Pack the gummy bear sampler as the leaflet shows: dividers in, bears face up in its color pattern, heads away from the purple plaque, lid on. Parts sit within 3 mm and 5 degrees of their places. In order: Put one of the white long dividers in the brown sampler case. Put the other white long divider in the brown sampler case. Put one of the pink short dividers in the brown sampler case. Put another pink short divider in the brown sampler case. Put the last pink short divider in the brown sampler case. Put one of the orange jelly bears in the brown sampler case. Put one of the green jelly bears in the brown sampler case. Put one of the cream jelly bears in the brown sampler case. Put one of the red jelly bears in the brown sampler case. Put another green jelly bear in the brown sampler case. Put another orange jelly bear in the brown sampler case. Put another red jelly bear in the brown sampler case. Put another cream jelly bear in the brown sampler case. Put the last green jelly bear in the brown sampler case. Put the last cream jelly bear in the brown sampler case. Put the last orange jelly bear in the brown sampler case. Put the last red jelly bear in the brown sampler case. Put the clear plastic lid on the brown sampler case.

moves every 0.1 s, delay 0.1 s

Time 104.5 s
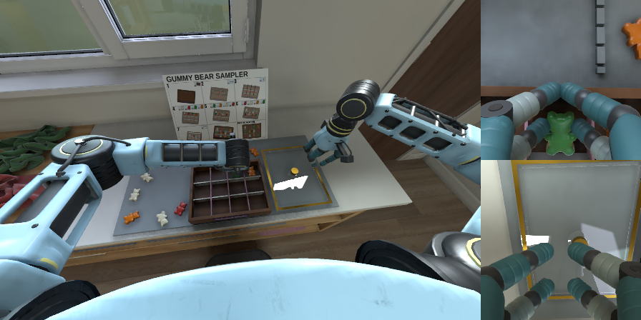C556 R565611328500600500401500489011t519487631i519514631m481514631r481486631e621560276 L497635337494590543599500514000t518506631i519493631m481483631r481517631e427570296

Lt500513500i500487500m500497500r500503500
Lt500513501i500486501m500497500r500503500
Lt500510501i500488501r500503500
Lt500507500i500491500r500501500
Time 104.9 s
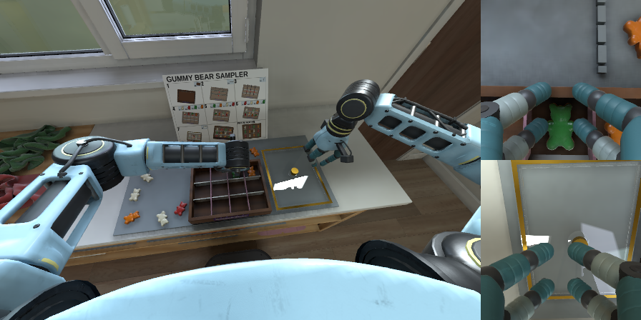C556 R565611328500600500401500489011t519487631i519514631m481514631r481486631e621560276 L497636337494590543599500513017t518517631i519484631m481481631r481519631e427571296

Lt500505500i500493500
hold
Li500498500m500502499r500498499
Lt500497499i500505499m500505498r500495498
Lm500504499r500496499
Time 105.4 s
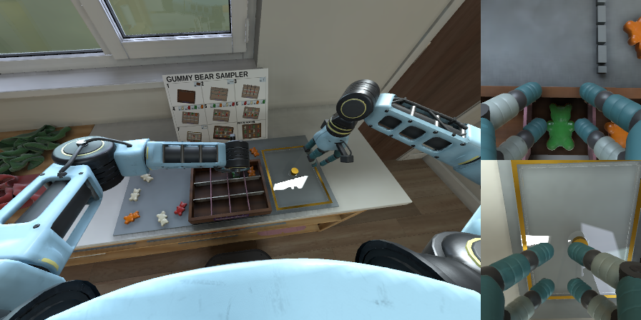C556 R565611328500600500401500489011t519487631i519514631m481514631r481486631e621560276 L497636337494590543599500513031t519523631i519476631m481480631r481520631e427571296

hold
hold
Li500502500
L499498499
L499489499
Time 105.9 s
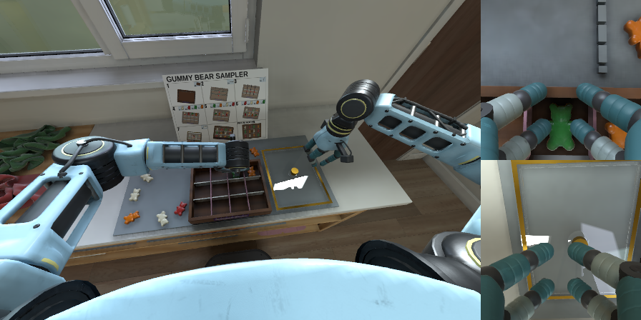C556 R565611328500600500401500489011t519487631i519514631m481514631r481486631e621560276 L497636337494590543599500513024t519520630i519481630m481484630r481516630e427571296

L497477498t500500501i500498501m500496501r500504501
L486466495498501500500
L470461490496501500500t500501501m500496501r500504501
L449469484492502499500
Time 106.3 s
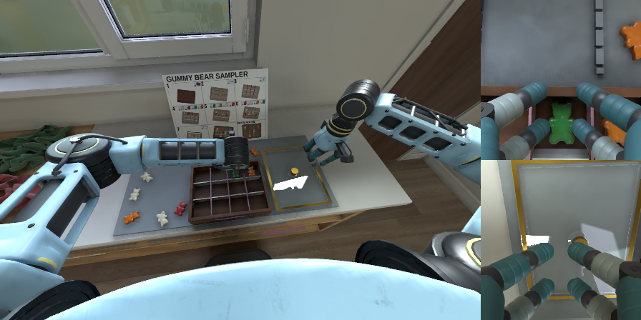C556 R565611328500600500401500489011t519487631i519514631m481514631r481486631e621560276 L495631337494590543599500513024t519520631i519480631m481481631r481519631e425568296

L431481478490502499500i500499500m500498500r500502500
L420491475488503499500
L415497473487503499500t500501500i500499500
L413499472487503499500i500499500
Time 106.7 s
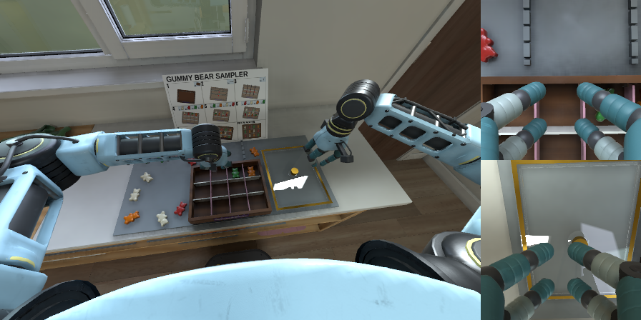C556 R565611328500600500401500489011t519487631i519514631m481514631r481486631e621560276 L478623331496594535599500511026t519521631i519479631m481479631r481521631e407563289

L413500472487503499500i500499500m500499500r500501500
L413500471487503500500
L413499471486503500500i500499500m500499500
L412499471486503500500
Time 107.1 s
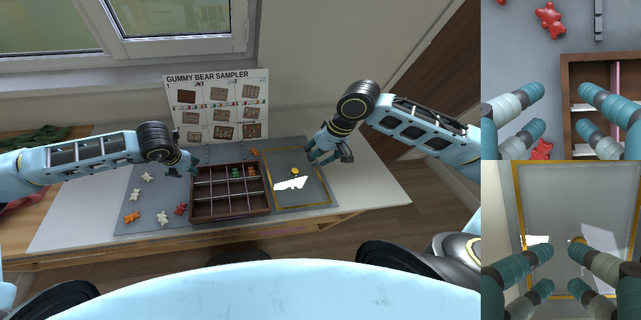C556 R565611328500600500401500489011t519487631i519514631m481514631r481486631e622560276 L451623323499597522600500507028t519522631i519478631m481478631r481522631e387560270

L412500472486503500500t500501500i500499500m500499500r500501500
L413501472487503500500
L416504473487503500500
L427516476489502500500
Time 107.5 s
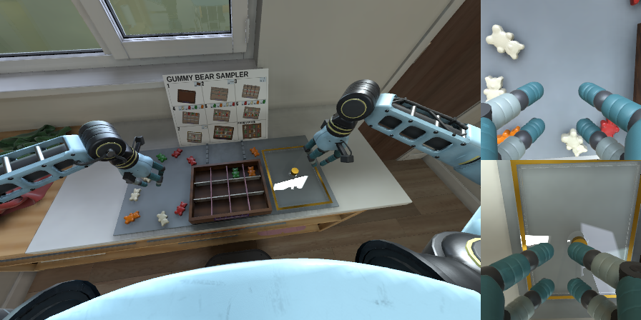C556 R565610328500600500401500489011t519487631i519514631m481514631r481486631e622560276 L424623314500600509600500503029t519523631i519477631m481477631r481523631e377557250

L441529480491502500500
L460536486494501500500
L477534491
L489524495498500501500
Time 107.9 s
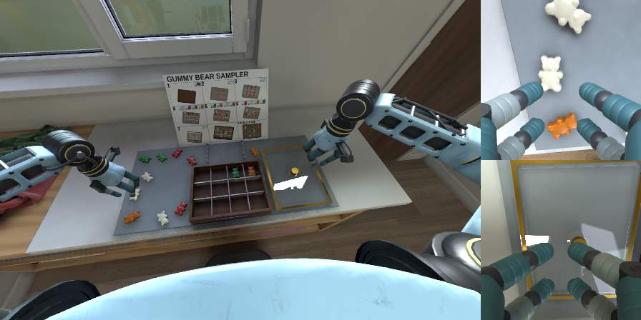C556 R565610328500600500401500489011t519487631i519514631m481514631r481486631e622560276 L405630308501600498600499501030t519523631i519477631m481477631r481523631e375556240

hold
hold
hold
hold
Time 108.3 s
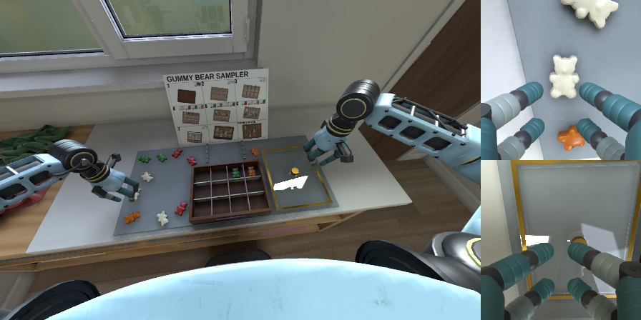C556 R565610328500600500401500489011t519487631i519514631m481514631r481486631e622560276 L402636306500600496600500501030t519523631i519477631m481477631r481523631e376557240

L502506494501501500500
L503513490501502500500
L503519488500503500500
L502521490
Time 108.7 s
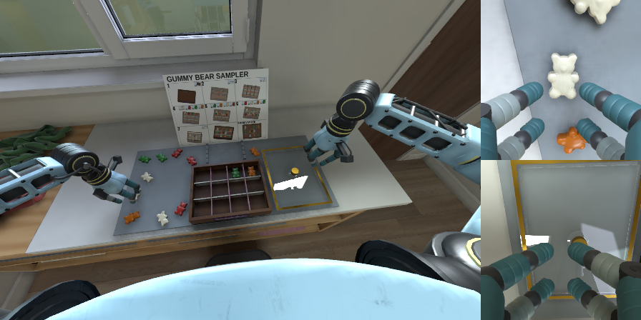C556 R565610328500600500401500489011t519487631i519514631m481514631r481486631e622560276 L402638305500600497600500500030t519523631i519477631m481477631r481523631e375557240

L501518494
L501513497t500495500i500505500m500505500r500495500
L501508499
Lt500495500m500505500r500495500
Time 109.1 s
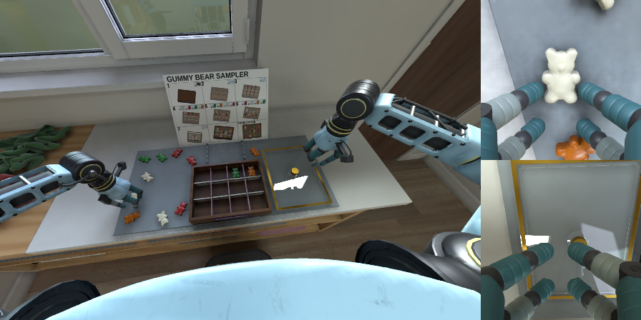C556 R565610328500600500401500489011t519487631i519514631m481514631r481486631e622560276 L403644303500600496600500498026t519521631i519479631m481479631r481521631e376559240

L500502499t500495500i500505500m500505500r500495500
Lt500495500m500505500r500495500
Lt500499500i500501500m500505500r500495500
L499503499500500500500m500505500r500495500
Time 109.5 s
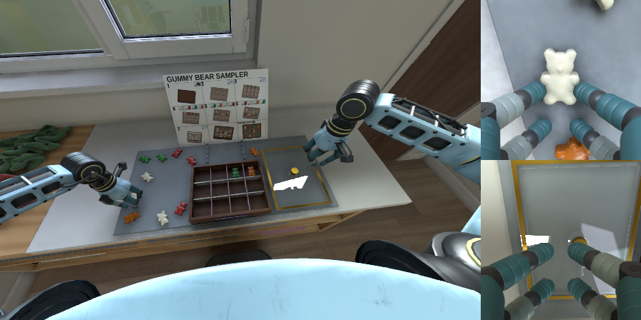C556 R565611328500600500401500489011t519487631i519514631m481514631r481486631e622560276 L402644304500600497600500498022t518518632i519480632m481485631r481515631e375559241

Lm500505500r500495500
Lm500505500r500495500
L500502499m500505500r500495500
Lm500505500r500495500
